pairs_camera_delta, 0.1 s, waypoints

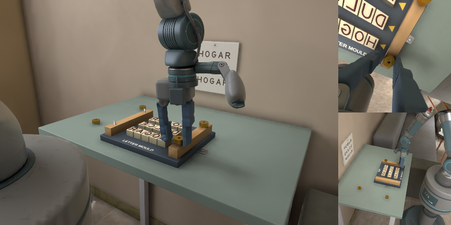R 37 66 593, 5 95 30, 93 7 -37, 35. Base. Camera 311, 2 -95 -32

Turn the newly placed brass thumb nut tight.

position x=+2 y=-2 z=+5 rotation rx=+0.3 ry=-17.4 rz=-5.9 | base forward=+0 left=+0 turn_left=+0.0
